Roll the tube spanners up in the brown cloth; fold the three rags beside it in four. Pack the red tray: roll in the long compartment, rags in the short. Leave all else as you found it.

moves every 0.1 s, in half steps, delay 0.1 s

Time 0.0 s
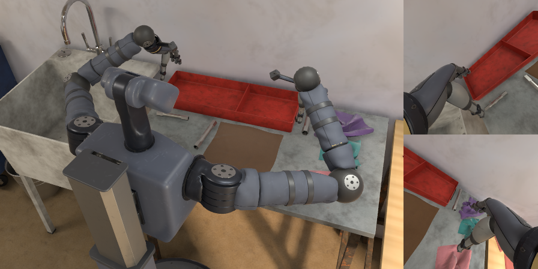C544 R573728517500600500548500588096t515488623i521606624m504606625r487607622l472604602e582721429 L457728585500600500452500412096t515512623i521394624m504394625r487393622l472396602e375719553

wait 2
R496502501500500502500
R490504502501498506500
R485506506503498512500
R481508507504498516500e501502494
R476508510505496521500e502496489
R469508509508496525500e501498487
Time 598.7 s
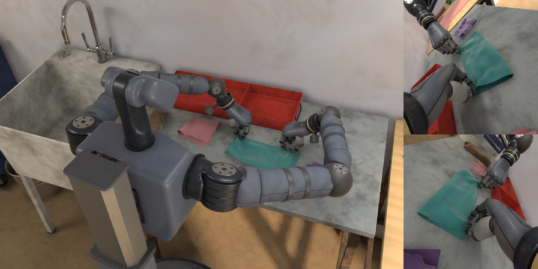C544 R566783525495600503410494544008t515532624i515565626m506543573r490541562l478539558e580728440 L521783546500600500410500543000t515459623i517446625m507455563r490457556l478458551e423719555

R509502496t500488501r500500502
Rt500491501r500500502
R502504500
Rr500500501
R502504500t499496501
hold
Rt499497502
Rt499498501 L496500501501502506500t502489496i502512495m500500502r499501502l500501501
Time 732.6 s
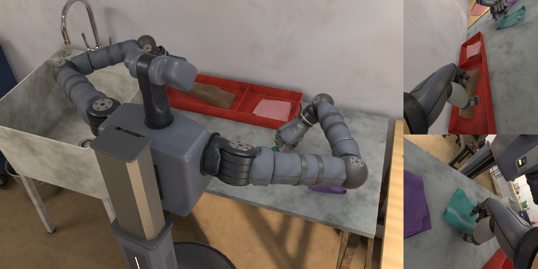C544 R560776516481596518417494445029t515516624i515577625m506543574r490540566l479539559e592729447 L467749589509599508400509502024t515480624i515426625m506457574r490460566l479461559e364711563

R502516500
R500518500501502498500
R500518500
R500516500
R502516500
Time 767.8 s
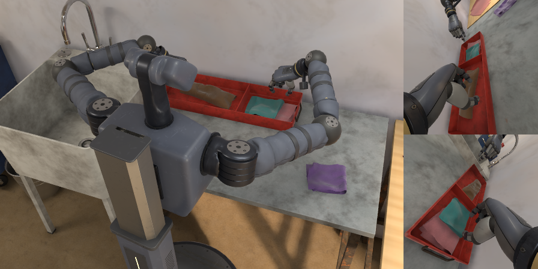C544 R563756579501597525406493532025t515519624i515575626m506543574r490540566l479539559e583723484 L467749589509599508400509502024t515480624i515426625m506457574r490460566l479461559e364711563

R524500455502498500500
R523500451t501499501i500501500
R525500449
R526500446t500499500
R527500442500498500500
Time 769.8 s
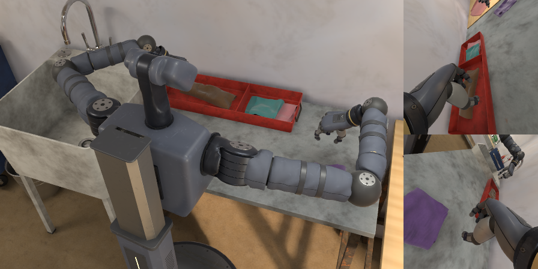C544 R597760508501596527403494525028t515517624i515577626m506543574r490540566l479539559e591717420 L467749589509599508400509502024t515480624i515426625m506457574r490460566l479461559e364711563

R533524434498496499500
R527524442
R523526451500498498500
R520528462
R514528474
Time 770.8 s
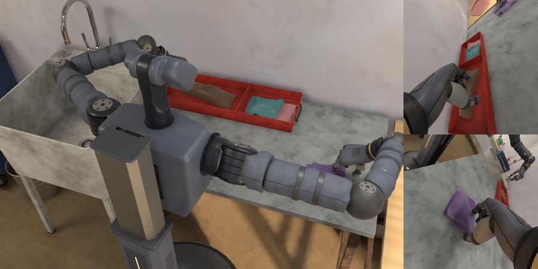C544 R607776488501596527403495522028t515517624i515577626m506543574r490540566l479539559e588714411 L467749589509599508400509502024t515480624i515426625m506457574r490460566l479461559e364711563

R500500500
hold
hold
R500506500
R500514500
R498518499499498502500
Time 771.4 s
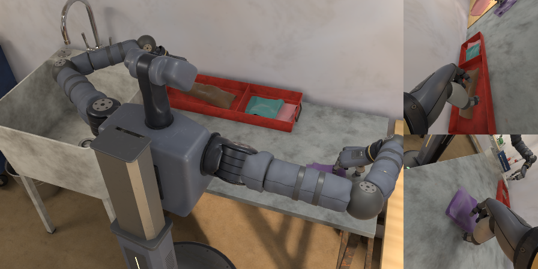C544 R607778488502596527403495522028t515517624i515577626m506543574r490540566l479539559e588714411 L467749589509599508400509502024t515480624i515426625m506457574r490460566l479461559e364711563

R498520499
R500520500
R500516500
hold
R500502500
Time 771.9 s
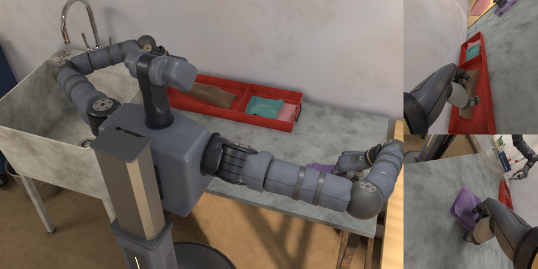C544 R607783488500597526403494522028t515517624i515577626m506543574r490540566l479539559e589716412 L467749589509599508400509502024t515480624i515426625m506457574r490460566l479461559e364711563

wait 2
R498500500t500501500i500499500
hold
R496502501500500502500t500505499i500495499m500500499r500500499
Rt501507499i501493499m500500497r500500497l500500498
R496502501t501509499i500492499l501500497
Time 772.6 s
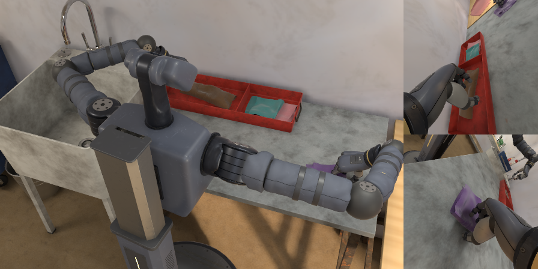C544 R606783488500597526403494522025t514519624i515574625m506543574r490540566l479539559e589716412 L467749589509599508400509502024t515480624i515426625m506457574r490460566l479461559e364711563

R494500501502500501500t501505500i500496500m500500497r500500497
Rt501506499i500495499m500500497r500500497l501501498
R496500501500500502500t500503500i500497500m500500497r500500497l500500498
R496500501t500505499i500495499m500500497r500500497l500500498
R496500501t500505500i500496500m500500497r500501497l500500498
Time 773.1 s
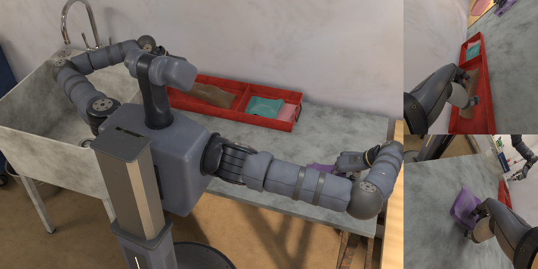C544 R605783488499596527403493522012t515527623i516566624m506543569r490540561l479540555e589716412 L467749589509599508400509502024t515480624i515426625m506457574r490460566l479461559e364711563

R496500501i500495499m500500497r500501497l500501498
R496500501500500502500t500504500m500500497l500501498
R496500501t500504499i500496499m500501498r500501498l500501498
R496500501m500501498r500501498
Rt500503500i500497500l500501499
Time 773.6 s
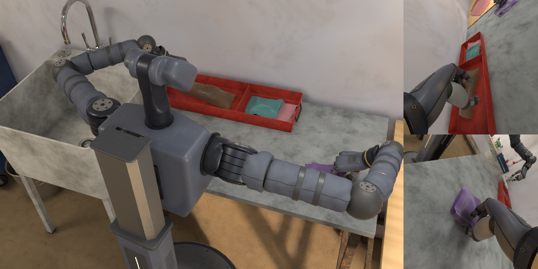C544 R604783489498596527403492522004t516533622i516560623m506544564r490541557l478541552e588716412 L467749589509599508400509502024t515480624i515426625m506457574r490460566l479461559e364711563

R498500499m500501499r500501499
Rt500502500i500498500
R498500500t500503500i500497500r500501499
Rt500502500i500498500r500501500
Rt500500501i500499500m500500502r500500501l501500501
R500500500m500500503r500499502l501499502
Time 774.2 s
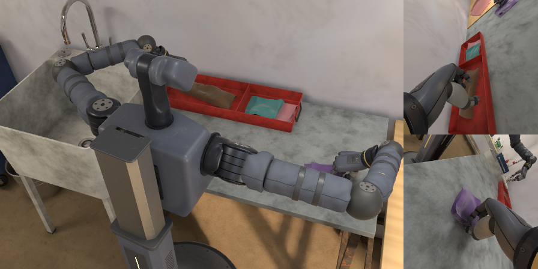C544 R603783488498596527403492522001t515535623i516558624m506545563r490543556l478542551e588715412 L467749589509599508400509502024t515480624i515426625m506457574r490460566l479461559e364711563

Rt500499500i500501500m500499504r500499503l501499503
Rt500499500i500501501m500499504r500499504l500499503
R500500500501500504500r500500502
R498498500502500510500t500498501i500502501m500500504r500499503l501499502
R498498500503502514500t500495501i499505501m500500505r500499505l501498503
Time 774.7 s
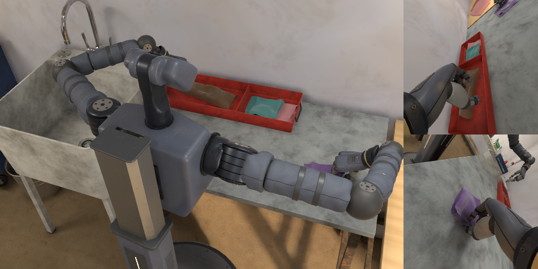C544 R603783488496596528403490521002t515534624i516560625m506543568r490542560l478540555e588716412 L467749589509599508400509502024t515480624i515426625m506457574r490460566l479461559e364711563

R498496500504502516500t500494500i499506500m500500505
R498496500503500514500t500493500i499506500r500499503l500499502
R496498501500500510500t500494500m500500502r500500502l500500502
R494500501i500503500
R494500499500500500500
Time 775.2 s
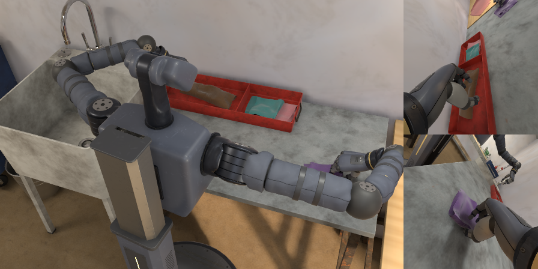C544 R602782489485594530405478522015t515525624i515567625m507543574r490540566l479538559e589718414 L467749589509599508400509502024t515480624i515426625m506457574r490460566l479461559e364711563

R494502499499500494500t501498500i500502500
R496502501498500490500
R496502501499500486500t501498500i500502500
R496502501496500484500
R496502501497500488500
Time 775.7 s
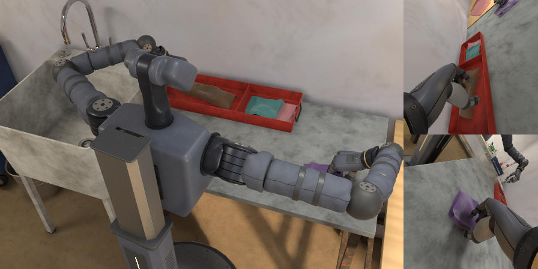C544 R601782489495596528403488522018t515524624i515570625m507543574r490540566l479539559e588715411 L467749589509599508400509502024t515480624i515426625m506457574r490460566l479461559e364711563

R498502500499500494500t501499501
R500500500500500498500
hold
hold
R500502500500500502500t500501500i499499500
Rt500502500i500498500
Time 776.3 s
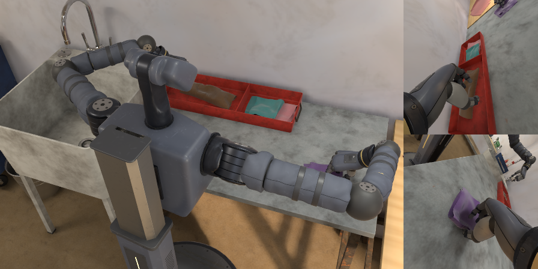C544 R601782489497596527403491522018t515524625i515570625m507543574r490540566l479539559e588715411 L467749589509599508400509502024t515480624i515426625m506457574r490460566l479461559e364711563

R498502500501500504500t500506499i500496499r500500499l500501500
R496502501t501509498i501494499m500500497r500500497l500501498
R496504501501498504500t501510498i501493499l501500497
R496502501501498506500t500505499i500496499m500500497r500500497l501500497
R496500501501500506500t500504499i500496499m500500497r500500497l501500498
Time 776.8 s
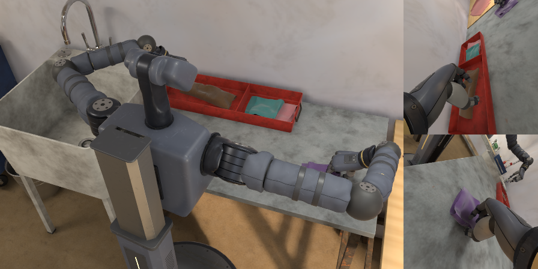C544 R600783489495596528403488522007t515531623i516564624m507543572r490540564l479539558e588715411 L467749589509599508400509502024t515480624i515426625m506457574r490460566l479461559e364711563

R498502500501500504500t500501500i500498500m500500497l500500498
R498502500501500504500t500503500i500498500m500500497r499500497l500500498
Rt500503500i500497500m500500497l500500498
R498502500t500495502i499504502m500500502r500500502l500500502
Rt500492502
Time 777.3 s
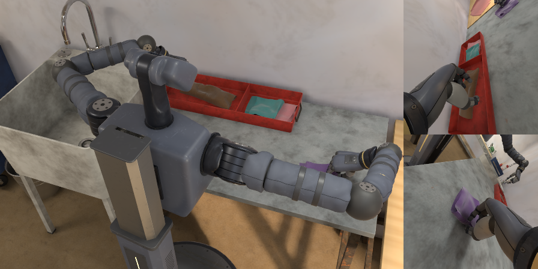C544 R600783489491595529404484522001t515535623i516560624m507543567r490540560l479539554e588716412 L467749589509599508400509502024t515480624i515426625m506457574r490460566l479461559e364711563

Rt500491502i499504501r500500503
Rt500491502m500500502r500500502l500500502
Rt500491502m500500502r500500502
Rr500500502l500500502
R502504500t501489501i500502500m499500502r500500502
R498500500500500502500t501488501m499500502l500500502
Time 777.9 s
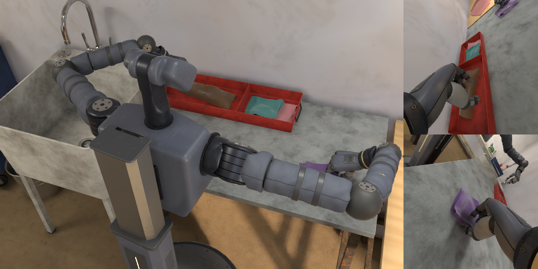C544 R599782489491595529404484521008t514531624i515564626m507543571r490540565l478539558e588716412 L466749589509599508400509502024t515480624i515426625m506457574r490460566l479461559e364711563

R496498501501500504500t501488501i500502500m500500502
Rm500501502
R498502499500500500500
R498502499499500494500t501497500
R498502500498500490500t502499500
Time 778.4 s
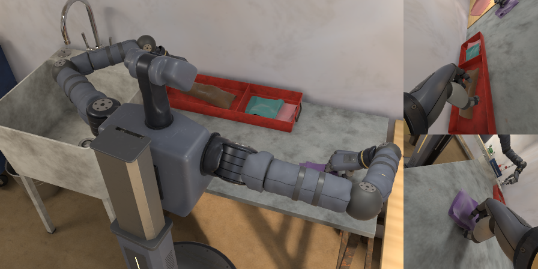C544 R598782489490595529404483521019t514522625i515567626m506544574r490540566l478539560e588715411 L467749589509599508400509502024t515480624i515426625m506457574r490460566l479461559e364711563

R498504500497500486500t502500500
R498504500496502484500t502501500
R498504500496500483500t502502500
R498502500496500483500t502503500
R498502500t501503500
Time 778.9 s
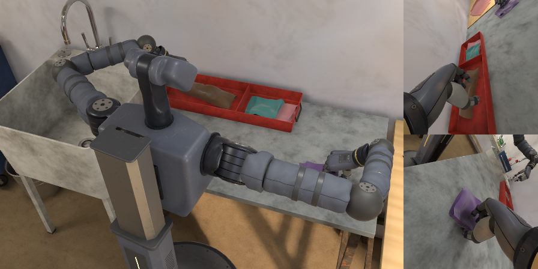C544 R598783490504597526402498522018t516523625i515567626m506544574r490540566l478539560e587713409 L467749589509599508400509502024t515480624i515426625m506457574r490460566l479461559e364711563

R500502500499500496500t499503500
hold
Rt499502500
hold
hold
R500502500500500502500t500501500i500499500
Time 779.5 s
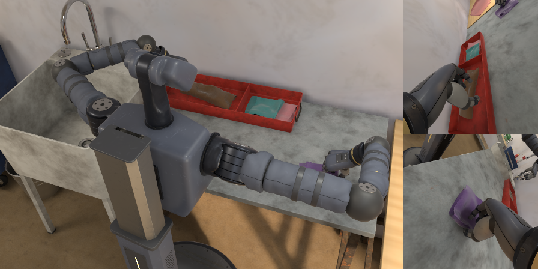C544 R598783490507597525402502522014t515527625i515567625m506544574r490540566l478539560e587712409 L467749589509599508400509502024t515480624i515426625m506457574r490460566l479461559e364711563

hold
R498504500500500502500t500505499i501495499m500500499r500500499l501500499
R496502501500500502500t500510498i501491498m500500497r500500497l501500497
R496502501500500502500i501491498
R498502500501500504500m500500497r500500497l501500497
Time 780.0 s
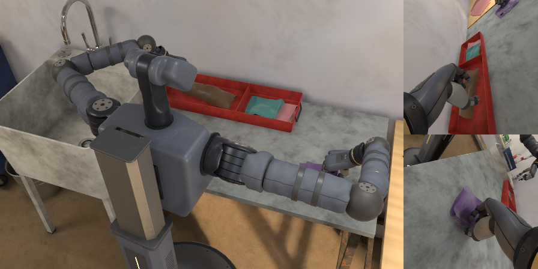C544 R597783490505597525402500522004t515534623i516560624m506544572r490540564l479539558e587713409 L467749589509599508400509502024t515480624i515426625m506457574r490460566l479461559e364711563

R498502500t501505499i501496499m500500497r500500497l501500497
R496502499500500502500i501496499m500500497r500500497
R496500499500500502500t501504499m500500497r500500497l500500498
R498500500500500502500t501504499i500496499m500500497r500500497l500500498
Rm500500497l500500498
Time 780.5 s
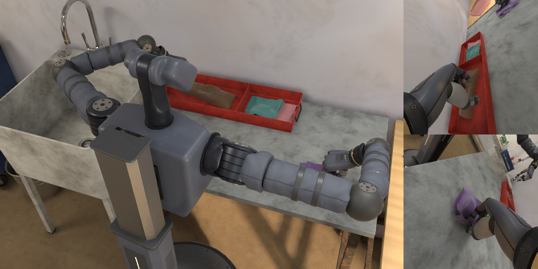C544 R596783490503597526402497522000t515537623i517557624m506544568r491540560l479539554e587713409 L467749589509599508400509502024t515480624i515426625m506457574r490460566l479461559e364711563

R500502500t501503499m500500497r499501498l500501498
Rt501503499m500500497
Rl500501499
Rm500501498r500501499l500501499
hold
Rr500501499l500501499
Rr500502499
R500500500500500502500
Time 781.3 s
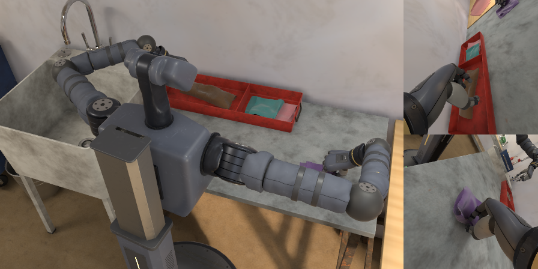C544 R596783490503597526402497522000t515538622i516557624m507545563r490541556l478541551e587713409 L467749589509599508400509502024t515480624i515426625m506457574r490460566l479461559e364711563

R500500500501500504500
R500500500
R500498500500500502500i500497500
hold
Rt500502500
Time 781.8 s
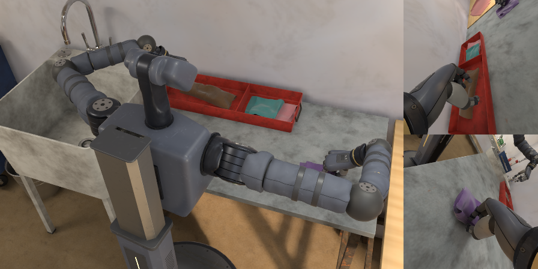C544 R596783490501596527403495522000t515539622i516556624m507545563r490543556l478542551e587713409 L467749589509599508400509502024t515480624i515426625m506457574r490460566l479461559e364711563

Rt500503500i500497499
hold
Ri501496499
hold
Rt501503499
Ri500495498
R500498500t500504499
R500492500
R498486500500500502500
R496480501
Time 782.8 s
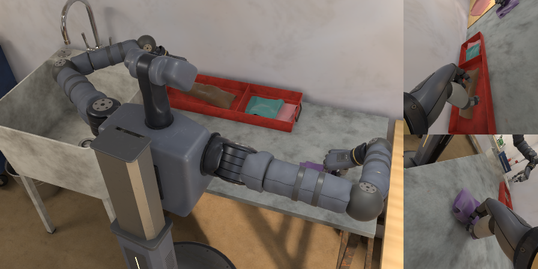C544 R596781490500596527403494522000t516540623i516556624m507545563r490543556l478542551e587713409 L467749589509599508400509502024t515480624i515426625m506457574r490460566l479461559e364711563

R496476501
R496474501499500502500
R496476501
R498476500500500502500
R498478500
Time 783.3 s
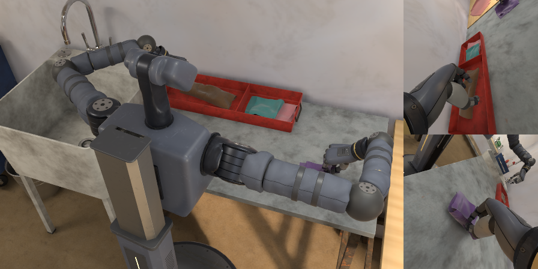C544 R595775490499596526403493522000t516540623i516556624m507545563r490543556l478542551e587712408 L467749589509599508400509502024t515480624i515426625m506457574r490460566l479461559e364711563

R498480500500500502500
R498486500
R500492500
hold
hold
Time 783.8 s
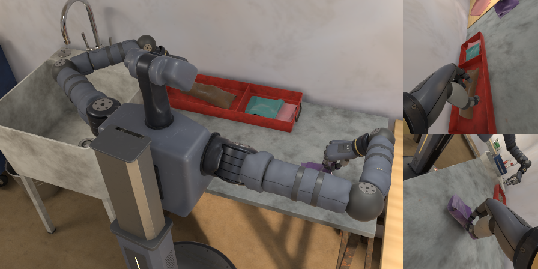C544 R595771490498596527403492522000t516540623i516556624m507545563r490543556l478542551e587711407 L467749589509599508400509502024t515480624i515426625m506457574r490460566l479461559e364711563

hold
R496492501
R492484502
R490478502500502500500
R490476502
R490474502
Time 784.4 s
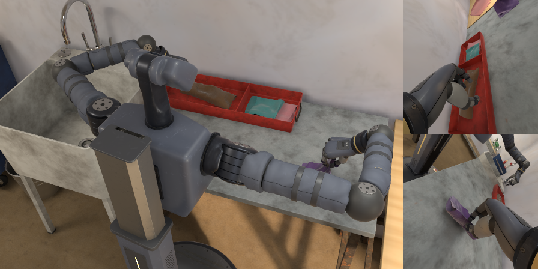C544 R593767491498596527403492523000t516540623i516556624m507545563r490543556l478542551e586709406 L467749589509599508400509502024t515480624i515426625m506457574r490460566l479461559e364711563

R488474503
R488474503
R488474503500502498500
R490478502
R494482501
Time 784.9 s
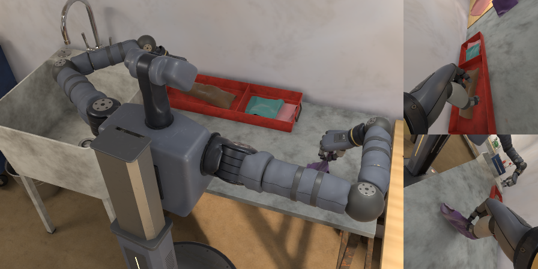C544 R590760491499596527403493524000t516540623i516556624m507545563r490543556l478542551e586708405 L467749589509599508400509502024t515480624i515426625m506457574r490460566l479461559e364711563

R496490501
hold
hold
hold
R497484503
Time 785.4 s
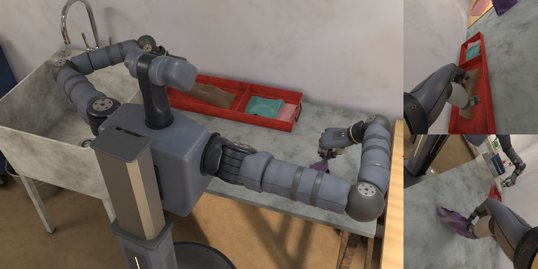C544 R590758492499596527403493524000t516540623i516556624m507545563r490543556l478542551e585708405 L467749589509599508400509502024t515480624i515426625m506457574r490460566l479461559e364711563

R493466506
R490460509502502500500
R488460509
R486460510
R485464514
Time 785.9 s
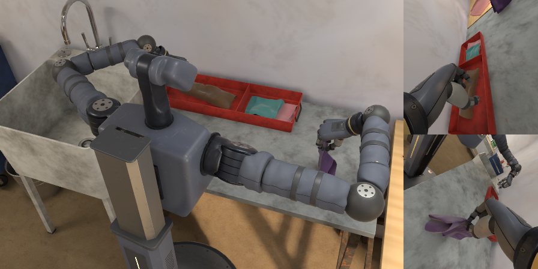C544 R587749494500596527403493525000t515540623i516556624m507545563r490543556l478542551e585707405 L467749589509599508400509502024t515480624i515426625m506457574r490460566l479461559e364711563

R483472516500502500500
R482478519
R477480524500502500500
R474482529500502500500
R472484536500502500500
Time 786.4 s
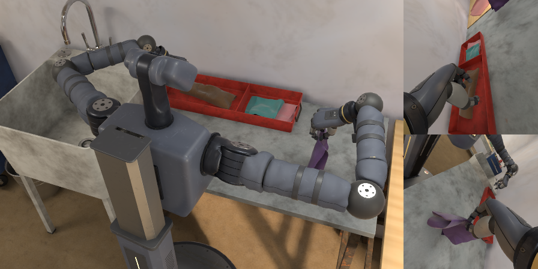C544 R581742500500596527404493526000t515540623i516556624m507545563r490543556l478542551e588711410 L467749589509599509400509502024t515480624i515426625m506457574r490460566l479461559e364711563

R471484540500504500500
R466484545
R464486548500504500500
R463488550
R461488553500502500500
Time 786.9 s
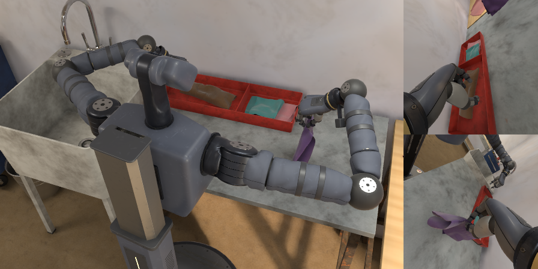C544 R573738511501596527405493529000t515540623i516556624m507545563r490543556l478542551e591716419 L467749589509599509400509502024t515480624i515426625m506457574r490460566l479461559e364711563

R460490555502504500500
R460492555
R461494553500502500500e506508558
R463496552500502500500
R465498552
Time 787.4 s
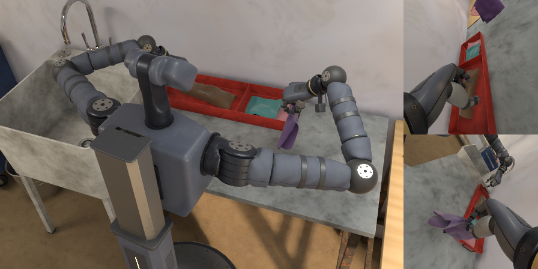C544 R561736528502596527405493532000t515540623i516556624m507545563r490543556l478542551e594721440 L467749589509599509400509502024t515480624i515426625m506457574r490460566l479461559e364711563

R465498550500502502500
R467498549
R467498549502502500500
R466500547
R466500547500502500500
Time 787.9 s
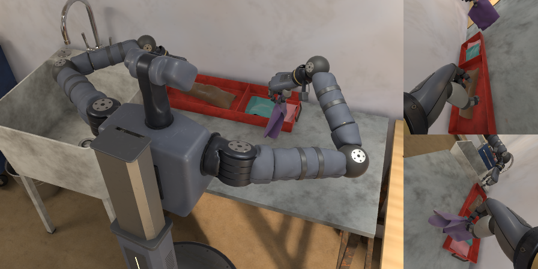C544 R553736541502596527406493533000t515540623i516556624m507545563r490543556l478542551e593723453 L467749589509599509400509502024t515480624i515426625m506457574r490460566l479461559e364711563

R467498549500502500500
R469498549502502500500
R470498546502502500500
R470500544
R470500544500502500500
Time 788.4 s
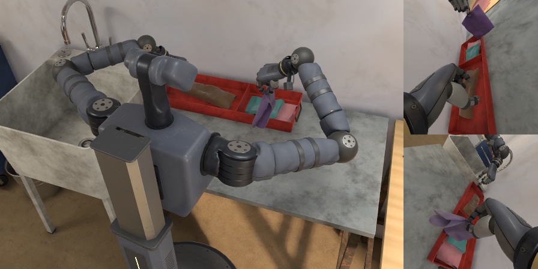C544 R543735555503596527406493534000t515540623i516556624m507545563r490543556l478542551e589724470 L467749589509599509400509502024t515480624i515426625m506457574r490460566l479461559e364711563

R472498544
R473498542e485490539
R475500539
R475498539
R476500537
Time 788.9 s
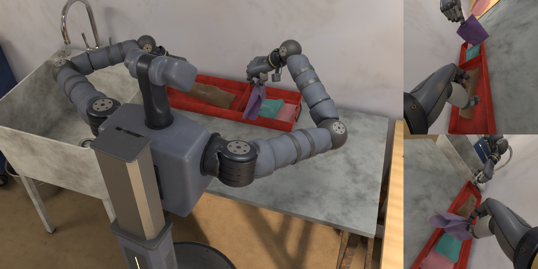C544 R537735566503596527407493535000t515540623i516556624m507545563r490543556l478542551e585722480 L467749589509599509400509502024t515480624i515426625m506457574r490460566l479461559e364711563

R478500536502502500500
R479500534
R480498529
R484500527
R490500517
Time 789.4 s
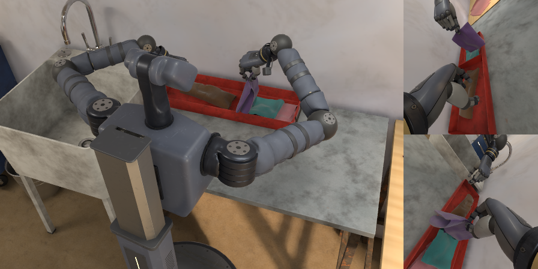C544 R531735576503596527407493536000t515540623i516556624m507545563r490543556l478542551e580721489 L467749589509599509400509502024t515480624i515426625m506457574r490460566l479461559e364711563

hold
hold
hold
hold
hold
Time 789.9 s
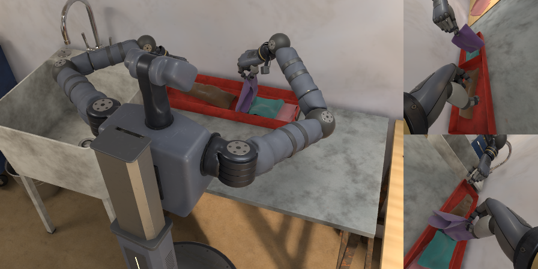C544 R530735577503596527407493536000t515540623i516556624m507545563r490543556l478542551e579721491 L467749589509599508400509502024t515480624i515426625m506457574r490460566l479461559e364711563

hold
hold
hold
hold
hold
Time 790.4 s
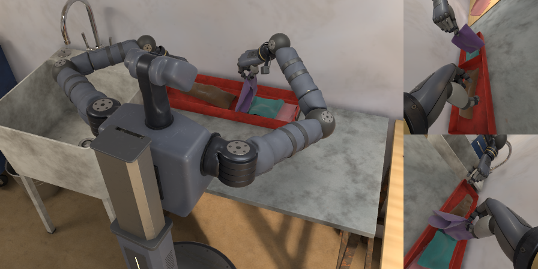C544 R530735577503596527407493536000t515540623i516556624m507545563r490543556l478542551e579721491 L467749589509599508400509502024t515480624i515426625m506457574r490460566l479461559e364711563

hold
hold
hold
hold
hold
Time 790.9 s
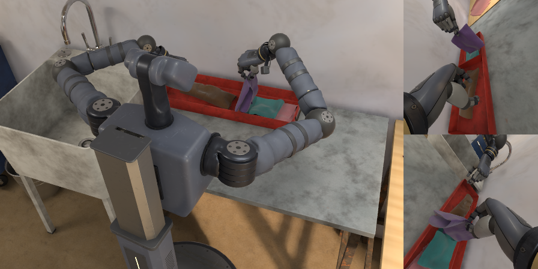C544 R530735577503596527407493536000t515540623i516556624m507545563r490543556l478542551e579721491 L467749589509599508400509502024t515480624i515426625m506457574r490460566l479461559e364711563

hold
hold
hold
hold
hold
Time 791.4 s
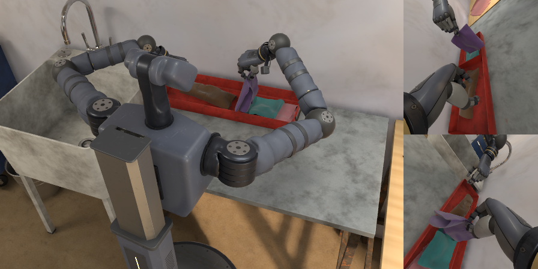C544 R530735577503596527407493536000t515540623i516556624m507545563r490543556l478542551e579721491 L467749589509599508400509502024t515480624i515426625m506457574r490460566l479461559e364711563

hold
hold
hold
hold
hold
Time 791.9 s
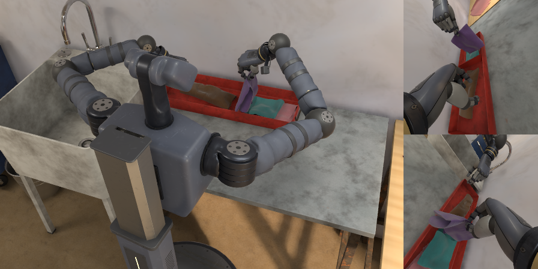C544 R530735577503596527407493536000t515540623i516556624m507545563r490543556l478542551e579721491 L467749589509599508400509502024t515480624i515426625m506457574r490460566l479461559e364711563

hold
hold
hold
hold
R495500512
